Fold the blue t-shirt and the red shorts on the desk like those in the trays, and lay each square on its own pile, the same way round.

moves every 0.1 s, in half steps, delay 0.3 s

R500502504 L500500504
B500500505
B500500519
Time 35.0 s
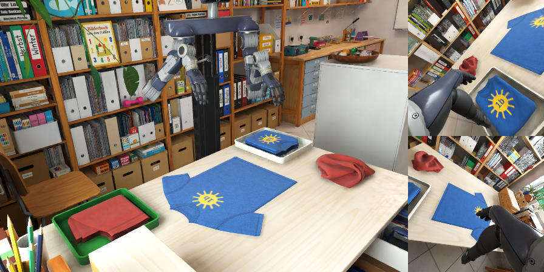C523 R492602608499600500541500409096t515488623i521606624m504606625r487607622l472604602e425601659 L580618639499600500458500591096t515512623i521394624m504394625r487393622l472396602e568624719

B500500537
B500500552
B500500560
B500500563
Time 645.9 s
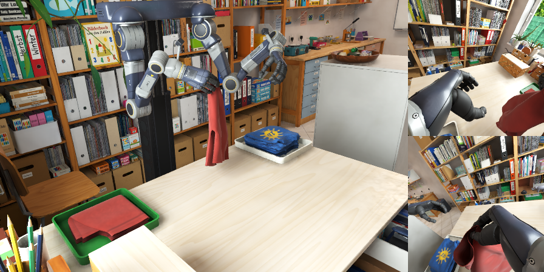C523 R509573558564553556566500425000t514539625i520553626m506552628r487547622l472549610e418603591 L564575583439571464448500585055t515488624i521418626m504418625r488418622l473416609e529593651

hold
hold
hold
hold
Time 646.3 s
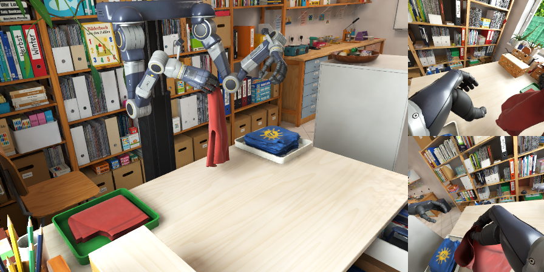C523 R509573558564553556566500425000t514539625i520553626m506552628r487547622l472549610e418603591 L564575583439571464448500585055t515488624i521418626m504418625r488418622l473416609e529593651

hold
hold
hold
hold
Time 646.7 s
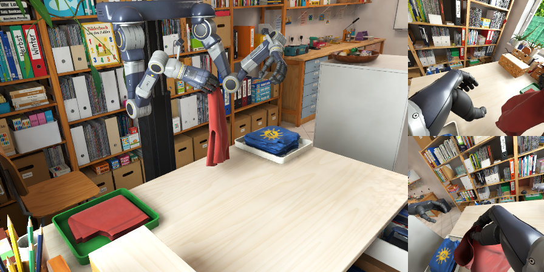C523 R509573558564553556566500425000t514539625i520553626m506552628r487547622l472549610e418603591 L564575583439571464448500585055t515488624i521418626m504418625r488418622l473416609e529593651

hold
hold
hold
hold
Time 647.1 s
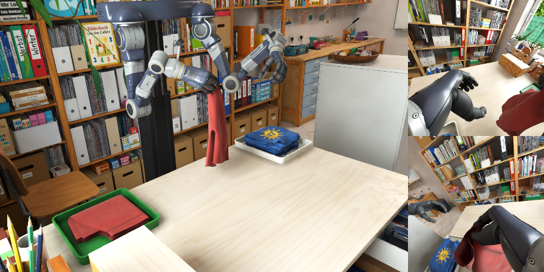C523 R509573558564553556566500425000t514539625i520553626m506552628r487547622l472549610e418603591 L564575583439571464448500585055t515488624i521418626m504418625r488418622l473416609e529593651

hold
hold
hold
hold
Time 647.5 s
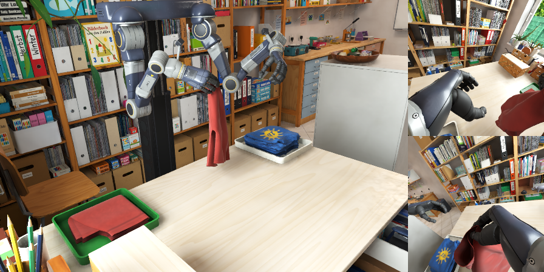C523 R509573558564553556566500425000t514539625i520553626m506552628r487547622l472549610e418603591 L564575583439571464448500585055t515488624i521418626m504418625r488418622l473416609e529593651

hold
hold
hold
hold
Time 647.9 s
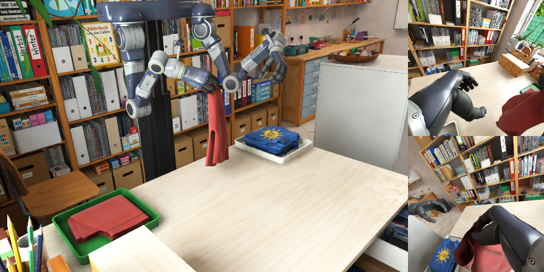C523 R509573558564553556566500425000t514539625i520553626m506552628r487547622l472549610e418603591 L564575583439571464448500585055t515488624i521418626m504418625r488418622l473416609e529593651

hold
hold
hold
hold
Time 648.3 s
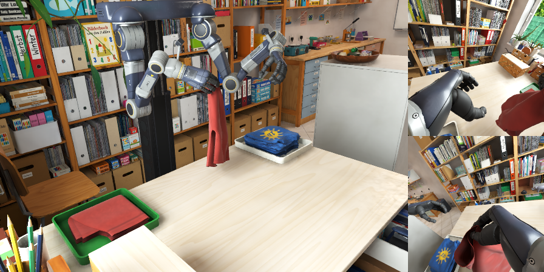C523 R509573558564553556566500425000t514539625i520553626m506552628r487547622l472549610e418603591 L564575583439571464448500585055t515488624i521418626m504418625r488418622l473416609e529593651

hold
hold
hold
hold
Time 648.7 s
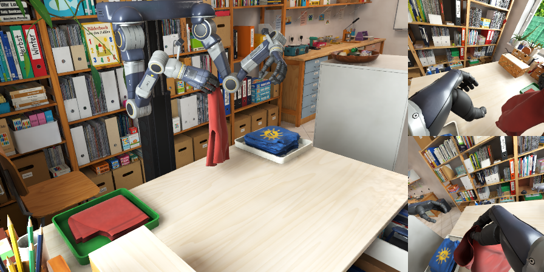C523 R509573558564553556566500425000t514539625i520553626m506552628r487547622l472549610e418603591 L564575583439571464448500585055t515488624i521418626m504418625r488418622l473416609e529593651

hold
hold
hold
hold
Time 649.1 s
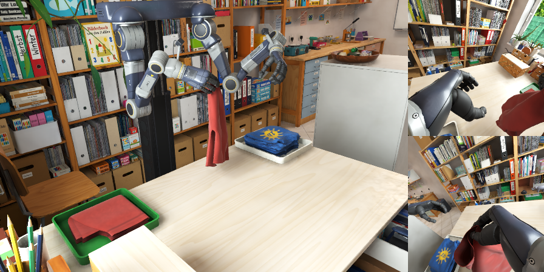C523 R509573558564553556566500425000t514539625i520553626m506552628r487547622l472549610e418603591 L564575583439571464448500585055t515488624i521418626m504418625r488418622l473416609e529593651

hold
hold
hold
hold
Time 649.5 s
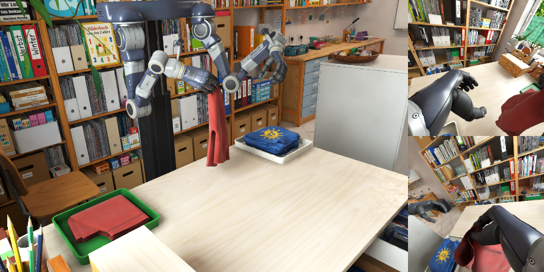C523 R509573558564553556566500425000t514539625i520553626m506552628r487547622l472549610e418603591 L564575583439571464448500585055t515488624i521418626m504418625r488418622l473416609e529593651

hold
hold
hold
hold
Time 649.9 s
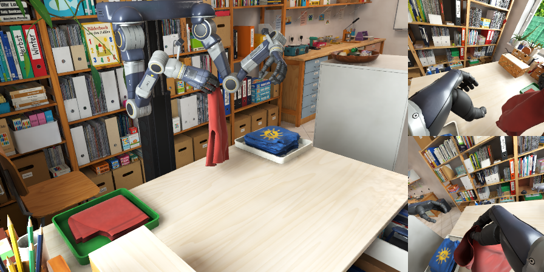C523 R509573558564553556566500425000t514539625i520553626m506552628r487547622l472549610e418603591 L564575583439571464448500585055t515488624i521418626m504418625r488418622l473416609e529593651

hold
hold
hold
hold
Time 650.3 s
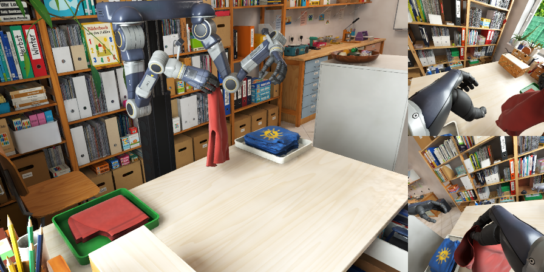C523 R509573558564553556566500425000t514539625i520553626m506552628r487547622l472549610e418603591 L564575583439571464448500585055t515488624i521418626m504418625r488418622l473416609e529593651

hold
hold
hold
hold
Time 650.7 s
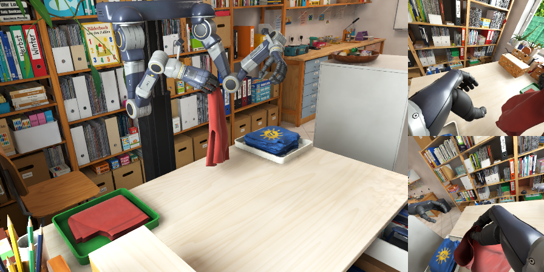C523 R509573558564553556566500425000t514539625i520553626m506552628r487547622l472549610e418603591 L564575583439571464448500585055t515488624i521418626m504418625r488418622l473416609e529593651

hold
hold
hold
hold
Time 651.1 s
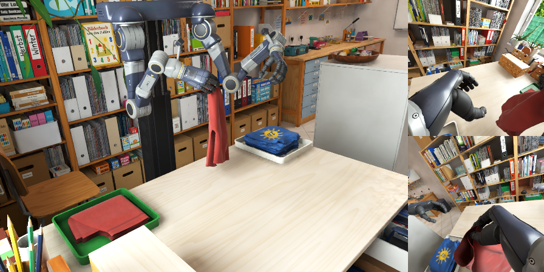C523 R509573558564553556566500425000t514539625i520553626m506552628r487547622l472549610e418603591 L564575583439571464448500585055t515488624i521418626m504418625r488418622l473416609e529593651

hold
hold
hold
hold
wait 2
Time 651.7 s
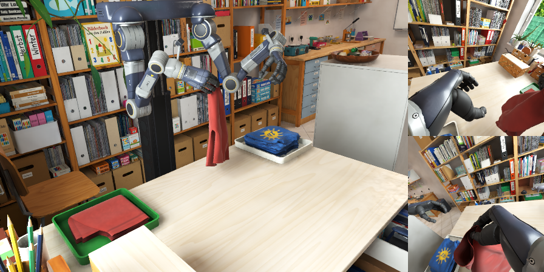C523 R509573558564553556566500425000t514539625i520553626m506552628r487547622l472549610e418603591 L564575583439571464448500585055t515488624i521418626m504418625r488418622l473416609e529593651

hold
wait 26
R496502502500502500500 L494500501t500502501i500498500m500498500r500498500l500498500
R496502502500504500500 L492500502498498501500t500505501i500495500m500495500r500495500l500495500
R496502502500506500500 L488500502496496502500t500504500
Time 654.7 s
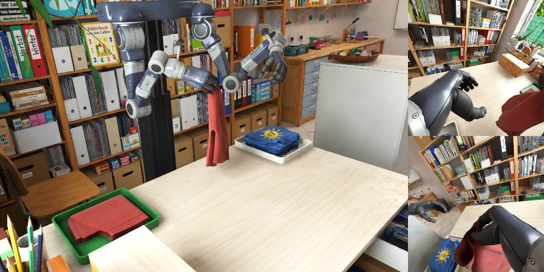C523 R509573558564553556566500425000t514539625i520553626m506552628r487547622l472549610e418603591 L564575583439571464448500585055t515488624i521418626m504418625r488418622l473416609e529593651

R497502499500506500500 L485500501497494504500
R497502499500508500500 L483502502497492504500
R499502498500512500500 L482502501496492505500
R499502498500514500500 L478500501497492506500
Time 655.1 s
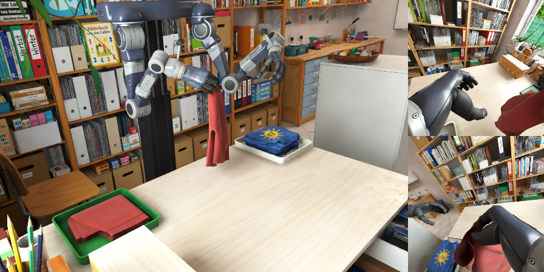C523 R509572558565553554564500423000t514540625i520553626m506552628r487547622l472549610e418603592 L563575583440570462447500585063t515492625i521414626m504414625r488414622l472411609e528594651

R499502498500514500500 L478500501497492506500
R499502498500514500500 L478502501496490505500
R499504498500512500500 L478500501494490506500
R499502498500512500500 L476500502494492506500
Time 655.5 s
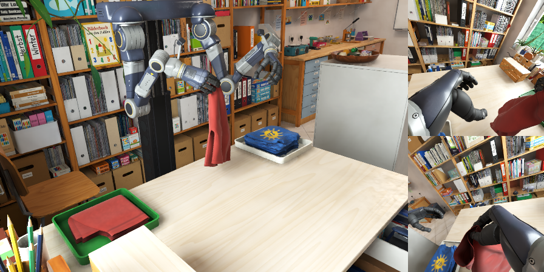C523 R510572556570553548557500418000t514540625i520553626m506552628r487547622l472549610e416603593 L559575583439567456441499581065t515493624i521413626m504414625r488413622l473411609e524596652

R499502498500514500500 L478502501496492505500
R501502497500514500500 L478502501496490505500
R501504497500514500500 L478502501494490506500
R499502498499514498500 L478502501494490506500
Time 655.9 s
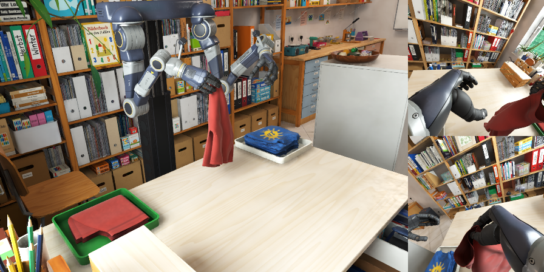C523 R510572555574553541549500413000t514540625i520553626m506552628r487547622l472549610e415603595 L555575582440563450436500577065t515493624i521413626m504414625r488413622l473411609e517599654

R499502498500514500500 L478502501496490505500
R499502498500514500500 L478502501496490505500
R500502500500514500500 L476502502494492506500
R500502500500514500500 L476502502494492506500
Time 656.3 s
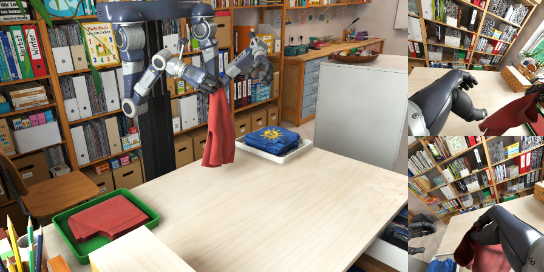C523 R511572554578553534540500408000t514540625i520553626m506552628r487547622l472549610e413603596 L551575581442559444431500572065t515493624i521413626m504414625r488413622l473411609e511601656

R502502499500512500500 L479502502496490505500
R502504499500512500500 L479502502496490505500
R500504500500514500500 L478504501494490506500
R500502500500514500500 L478504501494490506500
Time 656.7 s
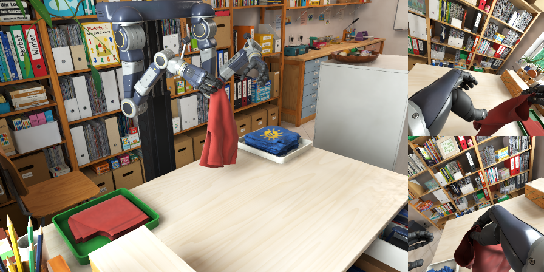C523 R512572552581553525529500404000t514540625i520553626m506553628r487547622l472549610e412603596 L546575580444554437425500566065t515493624i521413626m504414625r488413622l473411609e503603659

R500502500498514501500 L476502502495492503500
R502502499498514501500 L476504502495492503500
R502502499500512500500 L476504502494490506500
R502502499500512500500 L476504502493490504500
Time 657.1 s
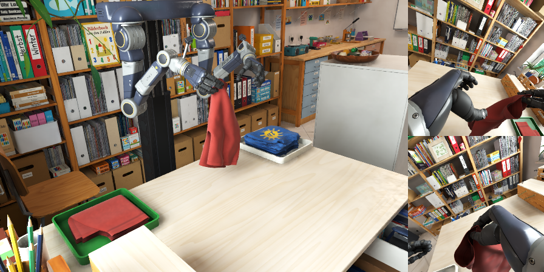C523 R513572551583553517520500402000t514540625i520553626m506553628r487547622l472549610e412603595 L542575580448550431420500560065t515493624i521413626m504414625r488413622l473411609e496603663

R500504500500514500500 L478504501493490504500
R501504502500514500500 L479504502493490504500
R503502501500514500500 L477504503495492503500
R503502501500512500500 L476504502495492503500
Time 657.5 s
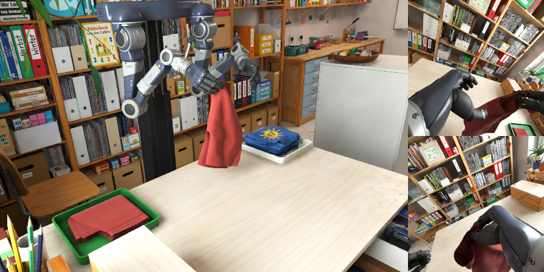C523 R514572549584553508510500400000t514540625i520553626m506553628r487547622l472549610e414603593 L538575579451545425416500555065t515493624i521413626m504414625r488413622l473411609e487603668

R501502502499512498500 L480504501495492503500
R501502502498510501500 L481504503495492503500
R501502502498508501500 L484504504496494502500
R499502503500506500500 L488504504496496502500
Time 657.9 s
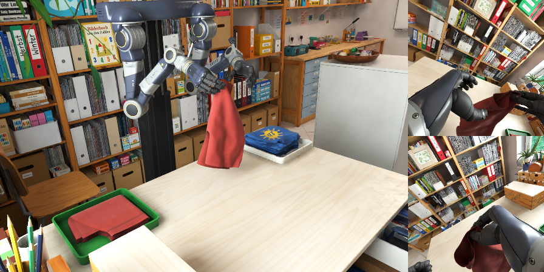C523 R514572548585553501501500400000t514540625i520553626m506553628r487547622l472549610e416603592 L534575578455541421413500549065t515493624i521413626m504414625r488413622l473411609e480601674

R498502505500504500500 L490504503
hold
hold
R497502504
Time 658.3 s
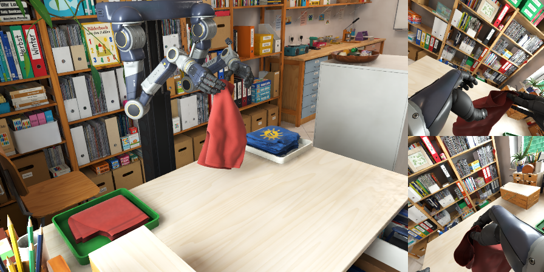C523 R515572547585553495494500400000t514540625i520553626m506553628r487547622l472549610e417603591 L532575578458538417411500545065t515493624i521413626m504414625r488413622l473411609e475599678

hold
hold
R498502505
L496506505
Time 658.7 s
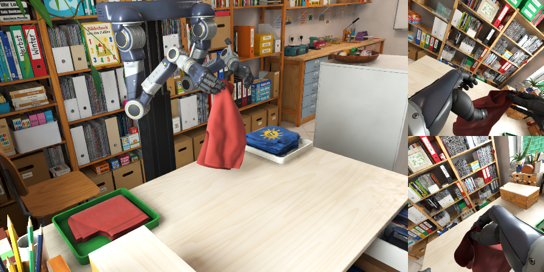C523 R515572547584553495494500400000t514540625i520553626m506553628r487547622l472549610e417603590 L531575578458538417411500545065t515493624i521413626m504414625r488413622l473411609e474599678

R499502507 L496508505
hold
hold
hold
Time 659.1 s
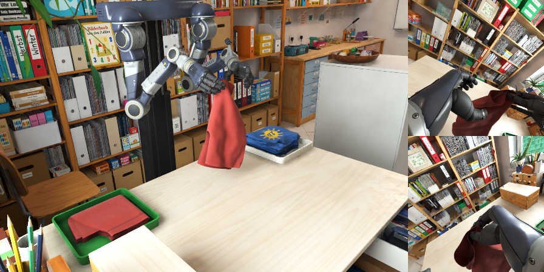C523 R515572547584553495494500400000t514540625i520553626m506553628r487547622l472549610e417603590 L531575578458538417411500545065t515493624i521413626m504414625r488413622l473411609e474599679

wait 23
L496506500t500494500i500504500m500505500r500504500l500504500
L493508495
L487508489i500504500m500505500r500505500l500504500
L484508483t500497500i500501500m500501500l500502500
L483510482t500489499i500505499m500503499l500502500
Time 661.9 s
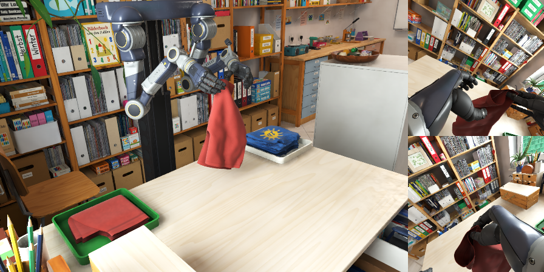C523 R515572547584553495494500400000t514540625i520553626m506553628r487547622l472549610e418603590 L531576577458538417411500545059t515490624i521415626m504416625r488415622l473414610e474599679

L485512481500502500500t500498500i500501500m500501500
L484512479t500502500i500501500
L484510479
L483510482500502500500
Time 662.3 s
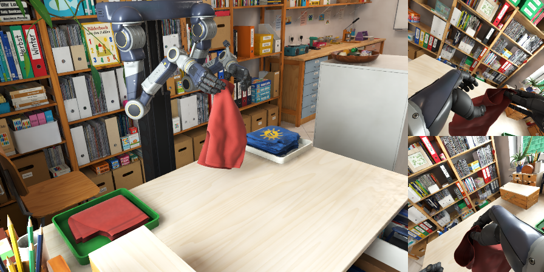C523 R515572547584553495494500400000t514540625i520553626m506553628r487547622l472549610e418603590 L528577573458538418411500545047t515482624i521420625m504420625r488419622l473417609e475599679

R498502505 L483510482
L483510482
L482510480
L484510479500502500500
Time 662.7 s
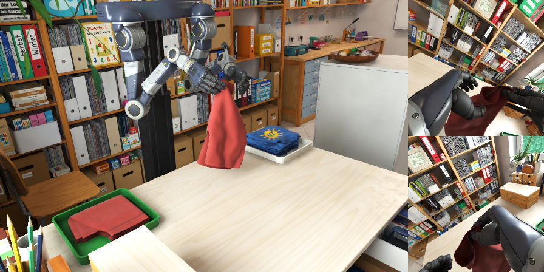C523 R515572547584553495494500400000t514540625i520553626m506553628r487547622l472549610e418603590 L526579568457538418412500547051t515486624i521419625m504420625r488419622l473417609e478600679

L485510481
L488508486
L489506492
hold
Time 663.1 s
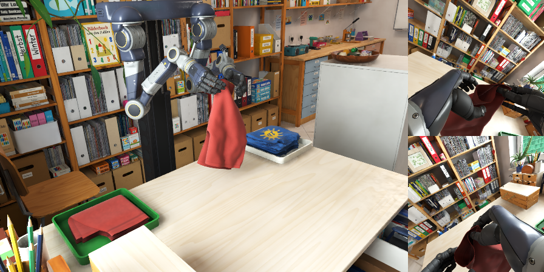C523 R515572547584553495494500400000t514540625i520553626m506553628r487547622l472549610e418603590 L523580563456538419412500548051t515486624i521419625m504420625r488419622l473417609e481601678

L495504503
hold
L496504502
Lt500496500i500504500m500504500r500504500l500503500
Lt500495500i500505500m500505500r500505500l500504500
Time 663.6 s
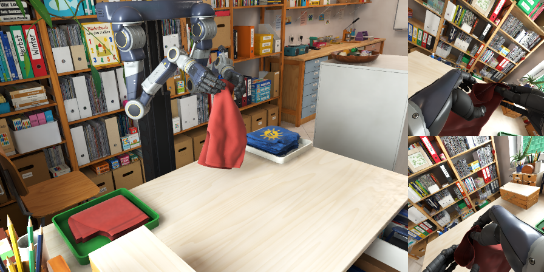C523 R515572547584553495494500400000t514540625i520553626m506553628r487547622l472549610e418603590 L522581561456538419412500548051t515486624i521419625m504420625r488419622l473417609e482601677

Li500505500m500505500r500505500l500504500
Lt500496500i500505500m500505500r500506500l500504500
Lt500497500i500505500m500505500r500506500l500504500
Lt500497500i500505500m500505500r500506500l500504500
Lt500497500i500505500m500505500r500506500l500504500
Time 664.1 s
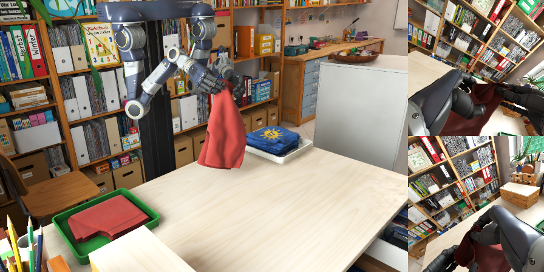C523 R515572547584553495494500400000t514540625i520553626m506553628r487547622l472549610e418603590 L522581561456538419412500548044t515482624i521423625m504424625r488423622l473421609e482601677

Lt500496500i500505500m500505500r500506500l500504500
Li500505500m500505500r500506500l500505500
Lt500496500i500505500m500505500r500506500l500505500
Lt499496500i500505500m500505500r500506499l500505500
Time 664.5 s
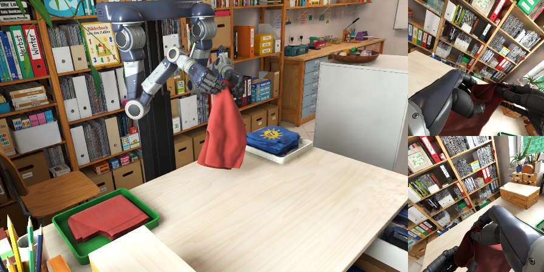C523 R515572547584553495494500400000t514540625i520553626m506553628r487547622l472549610e418603590 L522581561456538419412500548033t515478624i521430625m504431625r488431622l473426609e482601677

Lt499496500i500505500m500505500r500506499l500505500
Lt500496500i500505500m500506500r500506500l500505500
Lt500496500i500505500m500506500l500506500
Lt500495500i500505500m500506500r500505500l500506500
